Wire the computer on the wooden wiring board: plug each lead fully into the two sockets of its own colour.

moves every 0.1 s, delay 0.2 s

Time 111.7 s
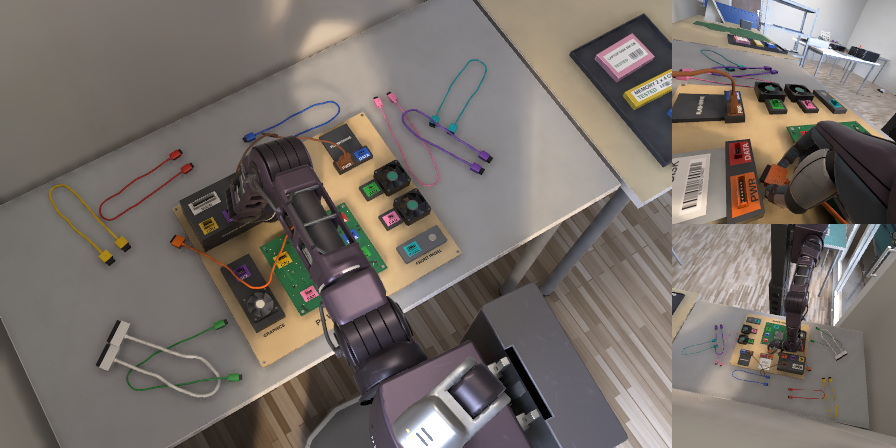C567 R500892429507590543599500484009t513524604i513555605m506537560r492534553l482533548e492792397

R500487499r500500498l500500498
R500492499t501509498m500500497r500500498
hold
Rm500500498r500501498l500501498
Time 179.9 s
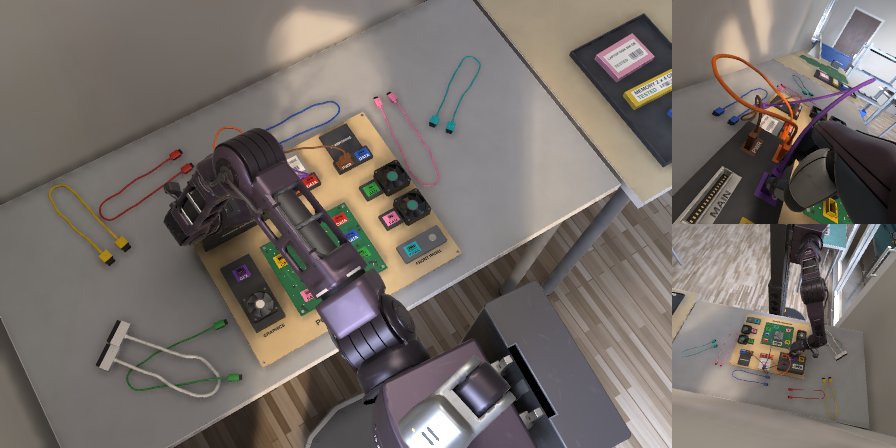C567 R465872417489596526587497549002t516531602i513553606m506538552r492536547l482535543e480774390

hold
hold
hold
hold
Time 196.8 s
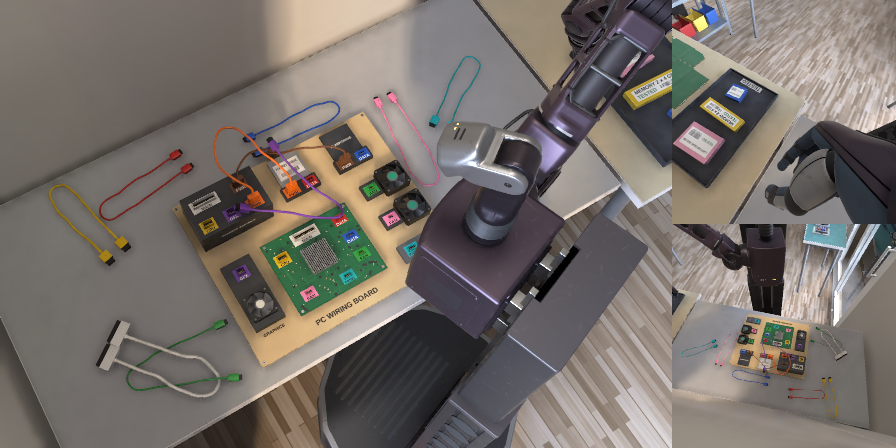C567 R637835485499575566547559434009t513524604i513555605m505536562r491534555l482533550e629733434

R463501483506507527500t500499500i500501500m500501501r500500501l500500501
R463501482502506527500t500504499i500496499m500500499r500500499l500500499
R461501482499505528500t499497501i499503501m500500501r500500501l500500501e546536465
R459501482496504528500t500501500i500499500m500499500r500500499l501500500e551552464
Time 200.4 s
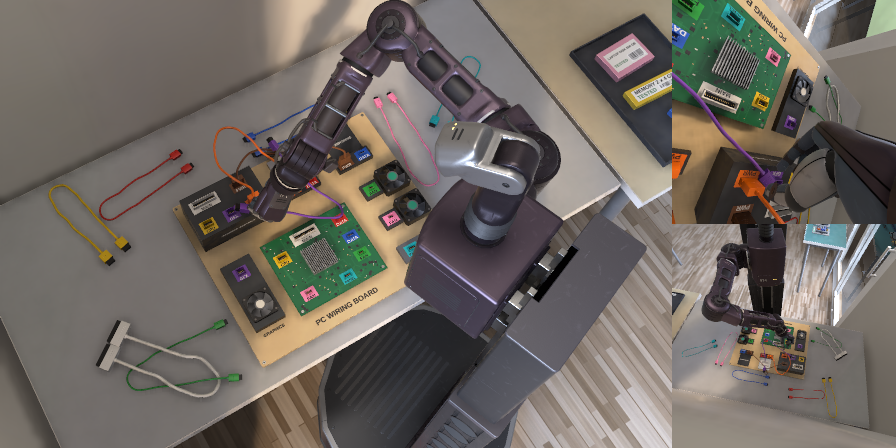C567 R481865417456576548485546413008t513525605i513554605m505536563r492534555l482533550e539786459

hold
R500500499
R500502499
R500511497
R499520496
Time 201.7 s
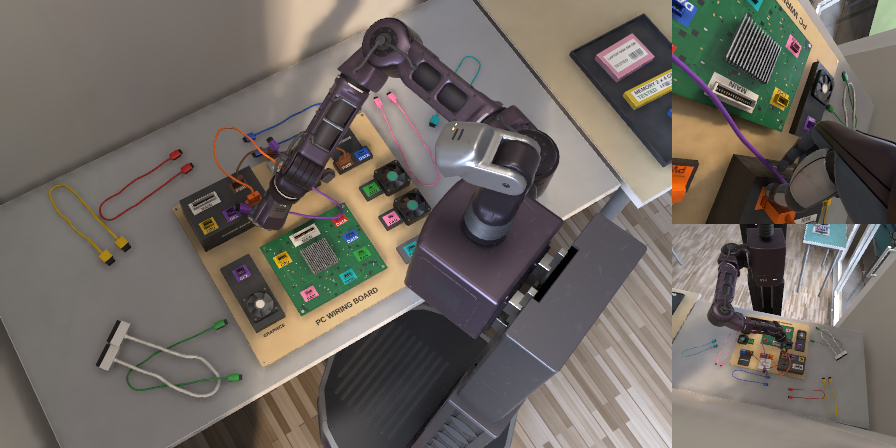C567 R480877419455576547485546412008t513525605i513554605m505536563r492534555l482533550e538796458

hold
hold
R501499498
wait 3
Rt500506500i500495500
hold
Rt500506500i500495500
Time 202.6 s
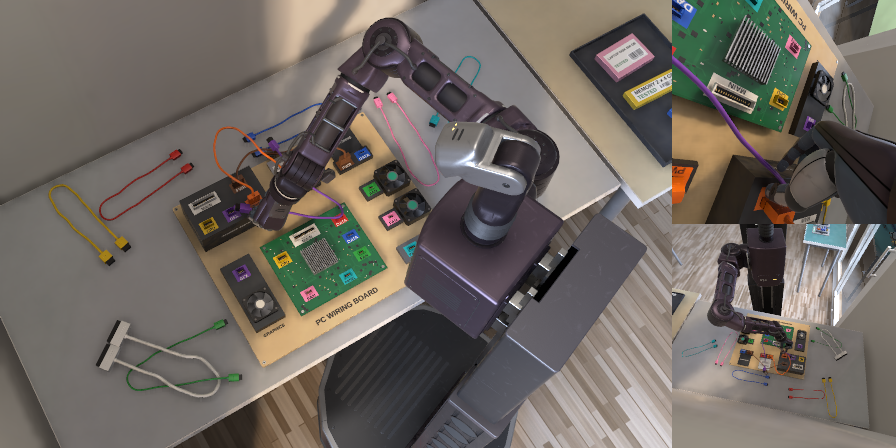C567 R480877419455576547485546412007t513525605i513554605m505536563r492534555l482533550e538796458

Rt500506500i501495500
Rt500505500i501495500
Rt500505500i501495500
R500498499t500507499i501494499
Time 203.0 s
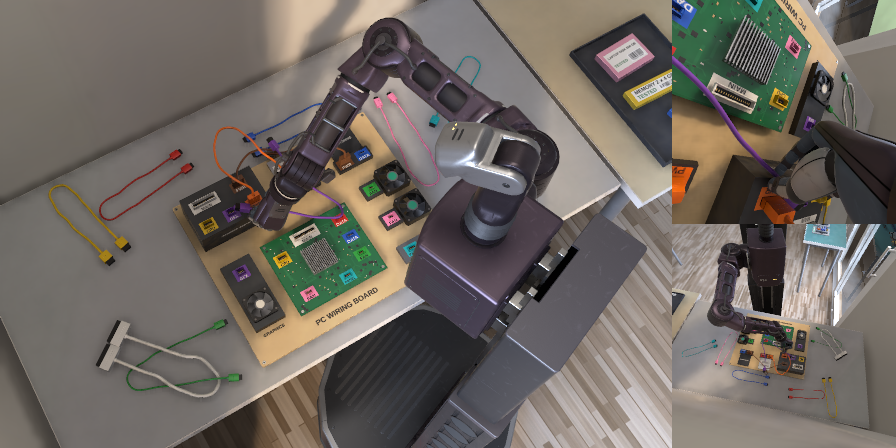C567 R480877419455576547485546412000t513532605i514548606m505536563r492534555l482533550e538796458

R500494499t500508499i501493499
R502483498t500509499i501493498
R507469496t500510497i501491497
R508469496t501521493i503482493m500500498r500500498l500500498
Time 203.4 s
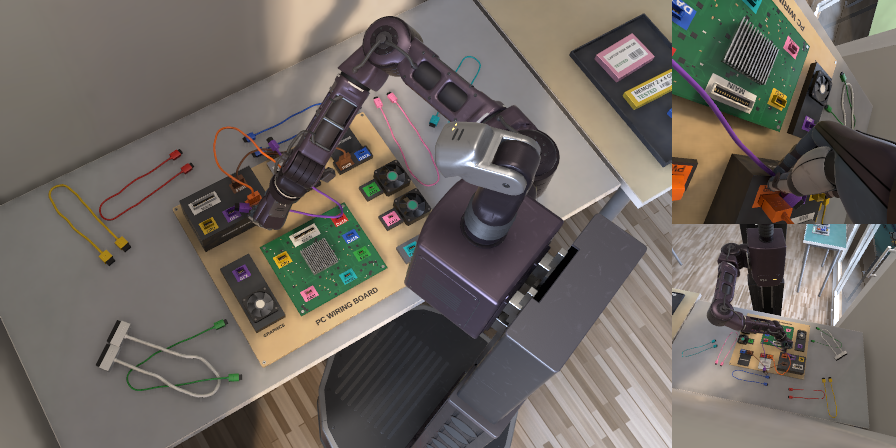C567 R480875418455576547485546412000t513533606i514546606m505536563r492534555l482533550e538795458

R505482497t502529489i504475489m500500497l501500498
R501495499500500500500t502530488i505475488r500500497
Rm500500497l501501498
Rm500500497r500500498
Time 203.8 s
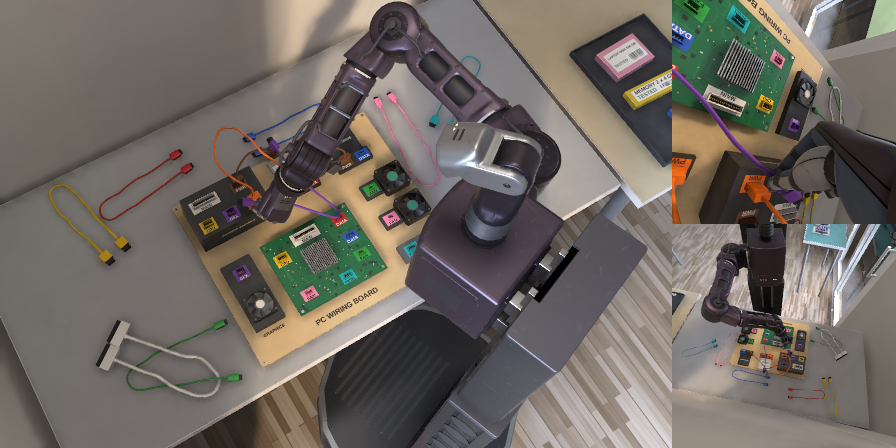C567 R482866418455576547485546412000t513534606i514546606m505536560r492534554l482533548e540788460

Rr500500498l500500498
Ri505473487m500500497r500500498l500500498
Rr500500498
Rm500500497r500500498l500500498
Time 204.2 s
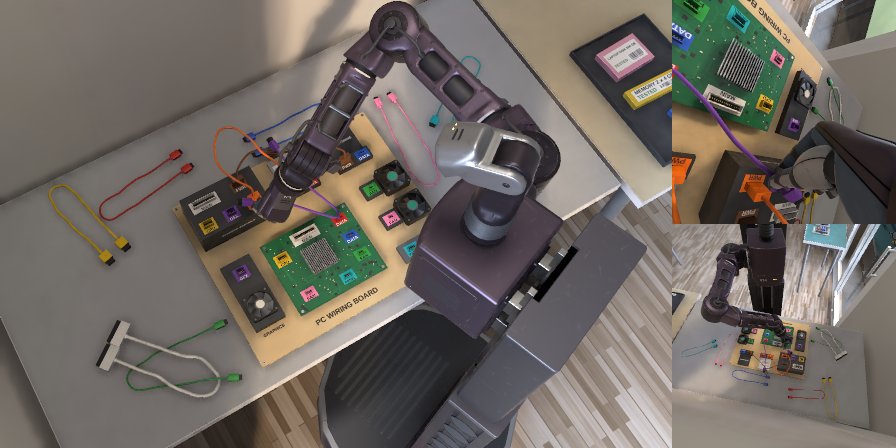C567 R482866418455576547485546412000t513534606i513547606m505537557r492534551l482533546e541787460

Rr500500498
R504494498m500500498r500501498l500501498
R510485497m500501498
R516473498498500500500
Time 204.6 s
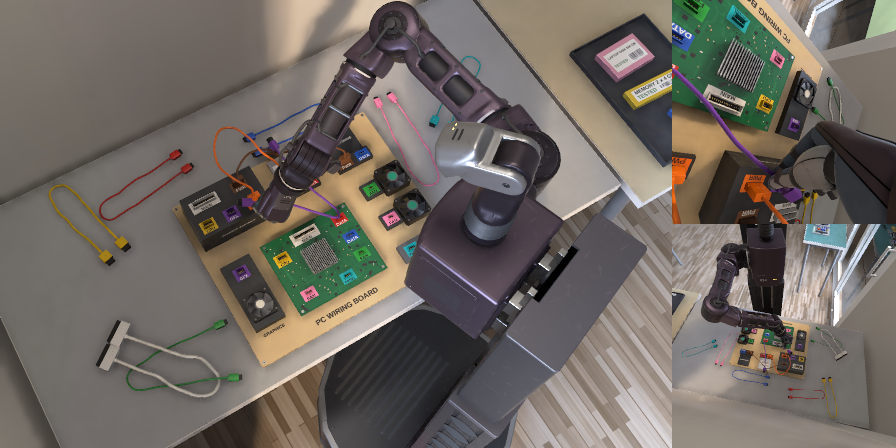C567 R483865418455576547485546412000t513535606i514547607m505537554r492534549l482534544e541787461

R522464499496499500500r499501499l500501499e522470512
R525459502494499499500
R525457505493499499500
R524456507491498499500r500501499
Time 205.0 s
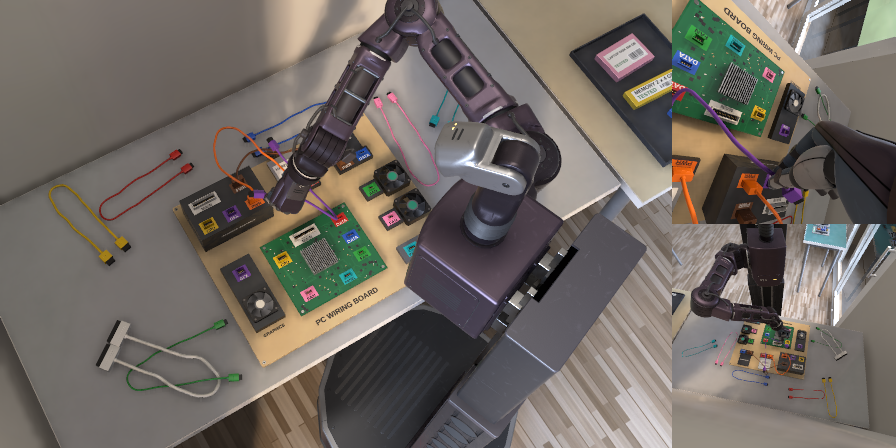C567 R490854417455578544486542410000t513535606i514547607m505538553r492535547l482535543e546780464

R524456509490498498500
R522456512489498498500
R520455513488498498500
R518456514488498498500
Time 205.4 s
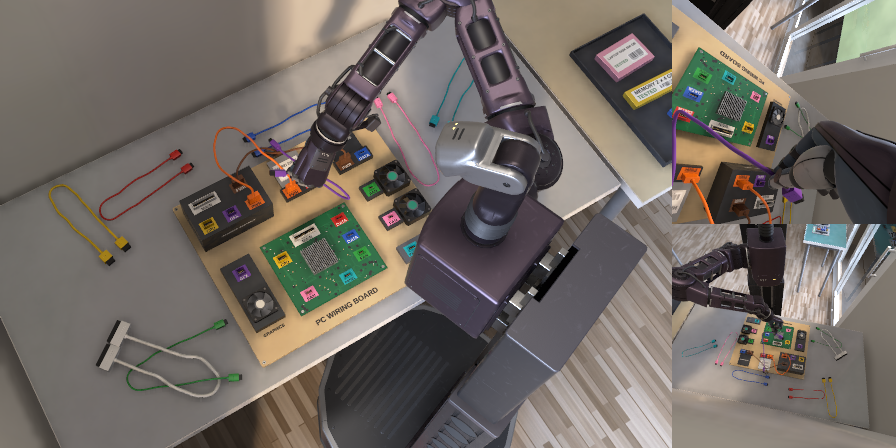C567 R500836421455583532489531406000t513535606i514547607m505538553r491536547l482535542e562767469

R516456516488497498500
R514455516488497499500
R511453516489498499500
R508455516491498498500e518497499
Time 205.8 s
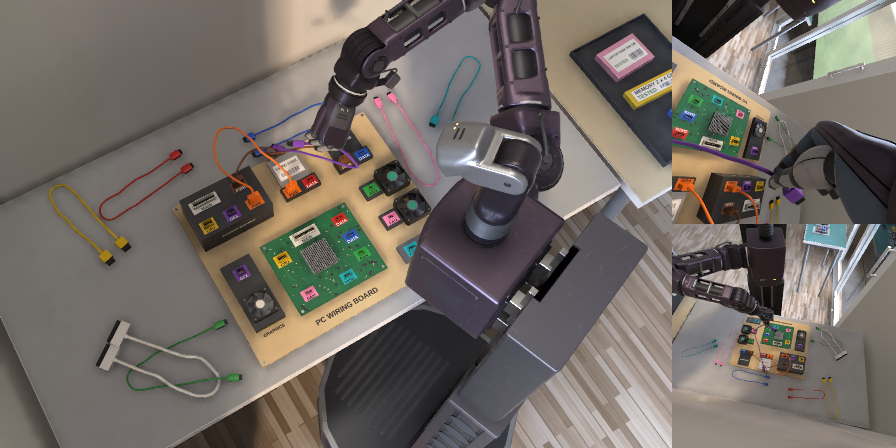C567 R508818427456589516493514401000t513535606i514547607m505538553r491536547l482535542e582766473

R504457514493498498500e510493498
R500462510495499499500e504493498
R497471507497500500500e500494498
R497482504e499495498
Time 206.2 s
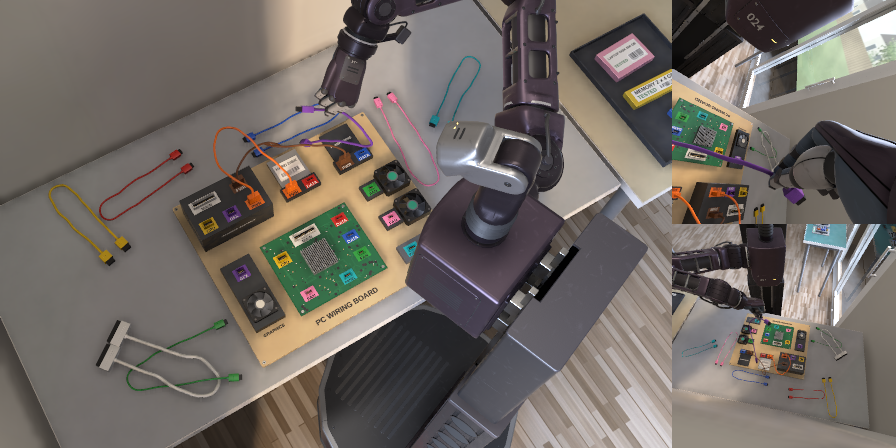C567 R511798434458590503496501400000t513535606i514547607m505538553r491536547l482535542e590765473

hold
hold
hold
hold
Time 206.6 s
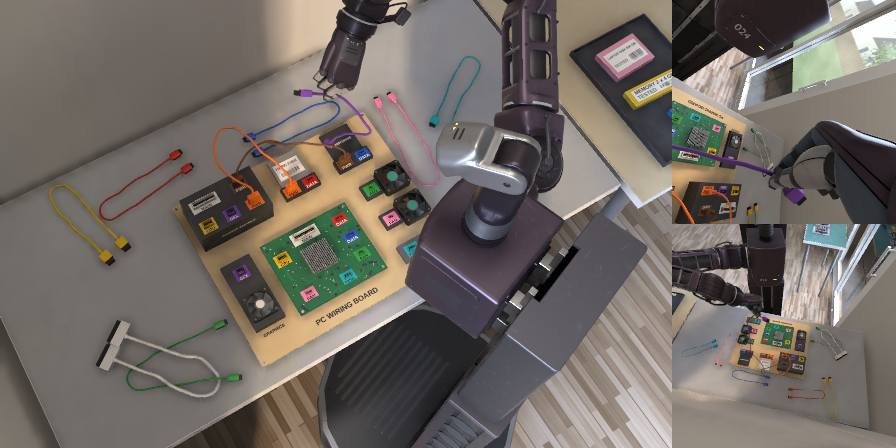C567 R510793435457590502496500400000t513535606i514547607m505538553r491536547l482535542e590764472

hold
hold
hold
R499490498
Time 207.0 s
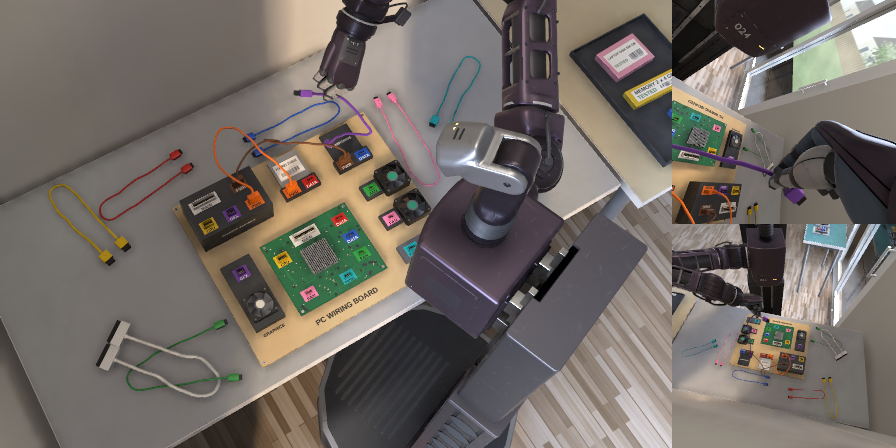C567 R510793435457590502495500400000t513535606i514547607m505538553r491536547l482535542e590764472

R499480498
R500470497
R501465494
R501465486e496481492
